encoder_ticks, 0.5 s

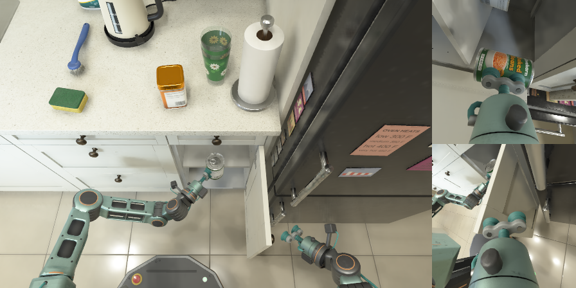R joints 130 120 99 134 80 -38 105, 303 -435 278, 59 57 -57, 45 -82 -35, 40. L joints 71 6 69 97 -46 48 -32, 557 -172 138, 78 -62 -1, 1 -1 100, 0. Torso joints 287. Camera 164 -201 1178, 45 0 -89, 0 -100 0
3523,3411,3178,3567,2961,1614,3240,40,2857,2118,2828,3157,1530,2593,1680,0,287

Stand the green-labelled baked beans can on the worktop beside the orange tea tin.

3523,3412,3178,3568,2962,1614,3239,40,2964,2236,2872,3432,1581,2677,1668,0,287
